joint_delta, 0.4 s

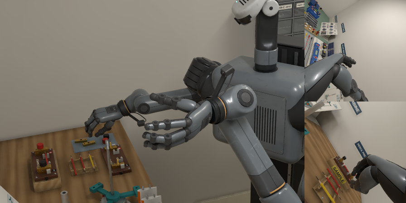R joints -65 13 45 128 57 -17 -26, 145 -665 926, 27 -52 -81, 83 -30 47, 13, tips 17 32 123, 25 62 124, 6 62 125, -13 40 67. L joints 41 15 -33 134 -12 -80 143, 527 -10 1339, 59 -79 17, -81 -55 23, 96, tips 17 13 122, 29 -106 123, 6 -107 125, -18 -107 121. Torso joints 670. Base. Camera 1266 659 1819, -68 -61 -41, -65 76 -6

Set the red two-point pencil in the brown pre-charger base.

R562517568427681328513501t500500500i500500500m500500500r500500500 L502499501500501498500500 T499 B500500500
